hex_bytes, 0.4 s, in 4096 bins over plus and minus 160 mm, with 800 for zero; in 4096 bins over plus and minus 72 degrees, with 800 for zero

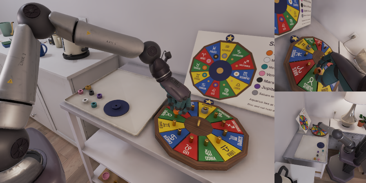R 142 395 475, 1 100 0, 85 -1 -52, 19, tips 15 28 125, 24 62 126, 6 62 126, -10 41 59, -21 40 54. Base. Camera 462, -1 55 84, 100 3 0

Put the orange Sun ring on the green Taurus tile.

80780287D800800800F51800800800800800800800800800800800800800800800800800800
